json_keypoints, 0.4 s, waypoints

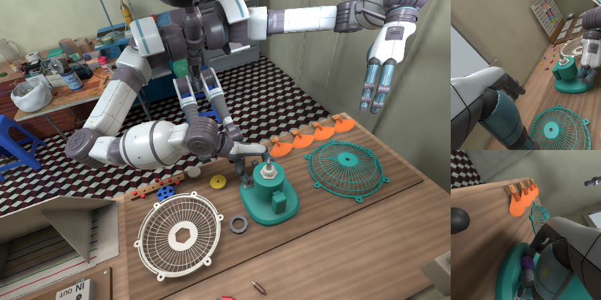R 761 1 841, 50 11 -86, -13 99 6, 10, tips 22 36 132, 27 77 133, 9 56 79. L 773 318 1063, 13 -12 -98, -69 70 -18, 119, tips 22 14 152, 30 -130 154, 6 -130 154. Base. Camera 1143 -180 1454, -67 14 -73, 35 93 -13
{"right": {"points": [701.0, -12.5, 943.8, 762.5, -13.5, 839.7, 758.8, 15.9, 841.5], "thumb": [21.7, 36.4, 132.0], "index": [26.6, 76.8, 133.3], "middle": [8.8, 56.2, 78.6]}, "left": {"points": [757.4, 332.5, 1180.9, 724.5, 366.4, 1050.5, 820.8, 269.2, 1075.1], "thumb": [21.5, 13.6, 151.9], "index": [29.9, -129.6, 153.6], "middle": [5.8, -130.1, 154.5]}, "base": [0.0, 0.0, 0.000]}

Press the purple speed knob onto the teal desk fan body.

{"right": {"points": [701.2, -10.0, 943.0, 761.9, -7.8, 839.0, 759.3, 12.0, 839.9], "thumb": [25.6, 44.2, 130.3], "index": [27.9, 67.4, 132.2], "middle": [8.8, 56.3, 78.6]}, "left": {"points": [760.8, 333.0, 1179.1, 727.5, 366.8, 1048.8, 823.9, 269.7, 1073.1]}, "base": [0.0, 0.1, 0.000]}
